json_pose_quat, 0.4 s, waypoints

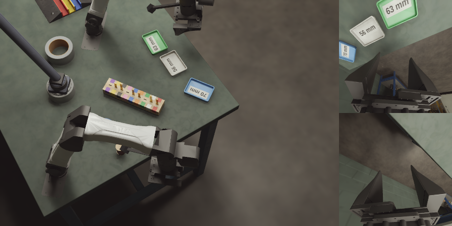R 398 -296 122, 5 6 -100, 1 100 6, 75. L 399 281 122, 11 3 -99, -2 100 2, 75. Camera 477 -766 1475, -4 45 -89, 99 13 2
{"right": {"position": [0.398, -0.296, 0.122], "rotation": [0.024, 0.007, 0.999, 0.030], "gripper": 0.075}, "left": {"position": [0.399, 0.281, 0.122], "rotation": [0.055, -0.010, 0.998, 0.012], "gripper": 0.075}}

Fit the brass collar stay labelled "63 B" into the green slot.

{"left": {"position": [0.390, 0.190, 0.124], "rotation": [0.092, 0.029, 0.995, -0.004], "gripper": 0.039}}
